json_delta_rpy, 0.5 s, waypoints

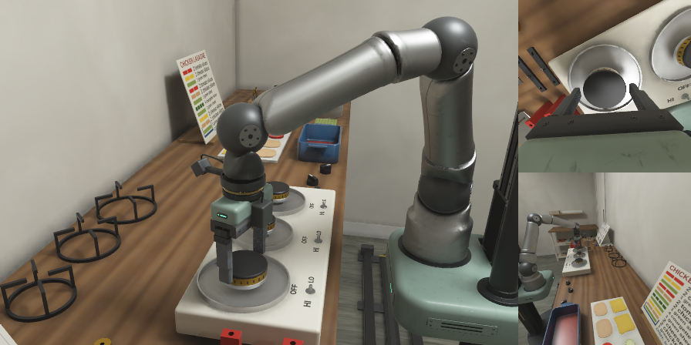R 419 373 106, 0 0 -100, -34 -94 0, 91. Base. Camera 277 986 518, 17 -91 -38, -98 -19 1

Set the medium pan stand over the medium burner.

{"arm": {"position": {"x": 22.4, "y": -11.7, "z": 19.6}, "rotation": {"roll": -0.9, "pitch": -2.1, "yaw": 4.0}}, "base": {"forward": 0.0, "left": -0.1, "turn_left": 0.0}}
